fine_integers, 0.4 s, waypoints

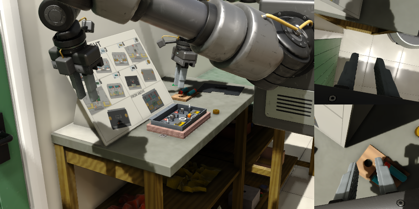R 547 -183 60, 11 15 -98, 80 -61 -1, 28. L 473 329 186, 2 -26 -97, -100 -5 0, 27. Base. Camera -169 944 486, 55 -76 -35, -82 -58 -3
54703,-18343,5951,-27265,-13504,-2507,2802,47348,32919,18629,21372,-20324,2883,2709,0,0,0

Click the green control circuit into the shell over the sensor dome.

63384,-30999,5474,-30339,-6596,-2095,2802,47359,32919,18620,21380,-20330,2866,2709,-14,0,3
